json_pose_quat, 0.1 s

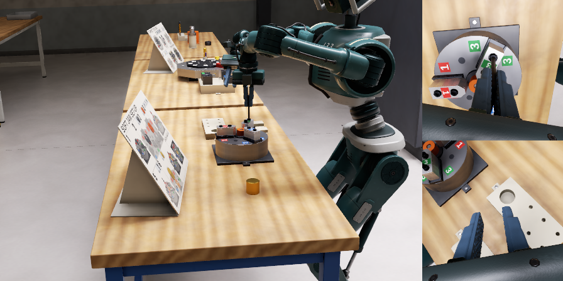R 402 -302 199, 31 55 -77, 86 -50 -1, 26. L 364 -82 175, 0 1 -100, -95 30 0, 6. Base. Camera 672 1836 692, -8 -94 -32, -100 9 -2
{"right": {"position": [0.402, -0.302, 0.199], "rotation": [0.171, -0.818, -0.467, -0.289], "gripper": 0.026}, "left": {"position": [0.364, -0.082, 0.175], "rotation": [0.001, -0.590, 0.808, 0.004], "gripper": 0.006}, "base": [0.000, 0.000, 0.000]}

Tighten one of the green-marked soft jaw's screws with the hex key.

{"left": {"position": [0.366, -0.083, 0.175], "rotation": [-0.003, -0.369, 0.930, -0.001], "gripper": 0.000}}
